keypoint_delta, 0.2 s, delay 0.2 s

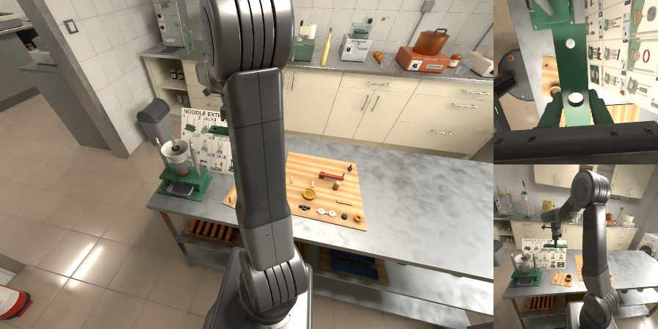R -51 448 629, 0 100 0, 24 0 97, 37. Base. Head 13 45. Camera 762, 0 71 71, 100 0 0

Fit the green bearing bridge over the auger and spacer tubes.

R385478502507500536489500463 B500500500
